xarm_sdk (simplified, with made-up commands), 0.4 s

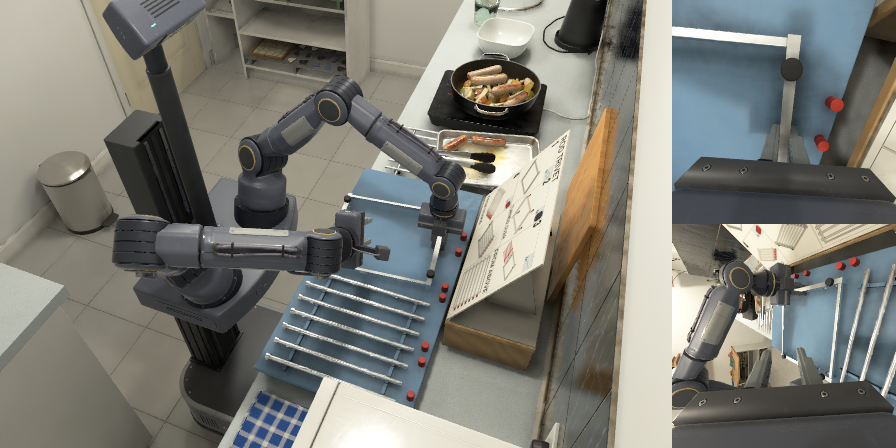R 462 -59 288, 6 82 -57, 15 -57 -81, 36. L 587 144 75, 0 0 -100, 100 8 0, 12. Base. Camera 744 -814 1164, -29 62 -73, 92 38 -5
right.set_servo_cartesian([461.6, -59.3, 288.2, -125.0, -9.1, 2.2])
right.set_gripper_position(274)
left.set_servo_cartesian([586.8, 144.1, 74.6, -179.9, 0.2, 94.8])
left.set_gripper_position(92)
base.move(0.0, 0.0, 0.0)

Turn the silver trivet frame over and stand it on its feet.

right.set_servo_cartesian([462.2, -59.4, 288.0, -125.0, -9.1, 2.2])
left.set_servo_cartesian([586.2, 144.8, 101.7, -185.0, 0.1, 94.4])
left.set_gripper_position(0)
base.move(0.1, -0.1, 0.0)
